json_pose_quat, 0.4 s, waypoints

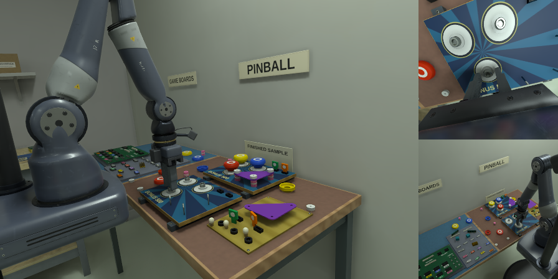R 312 -12 40, 0 0 -100, -1 -100 0, 32. Base. Camera 8 -665 312, 56 80 -21, 80 -59 -9
{"arm": {"position": [0.312, -0.012, 0.040], "rotation": [0.001, -1.000, 0.005, 0.000], "gripper": 0.032}, "base": [0.000, 0.000, 0.000]}

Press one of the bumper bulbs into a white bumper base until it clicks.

{"arm": {"position": [0.322, -0.164, 0.067], "rotation": [0.000, -0.998, 0.059, 0.000], "gripper": 0.025}}
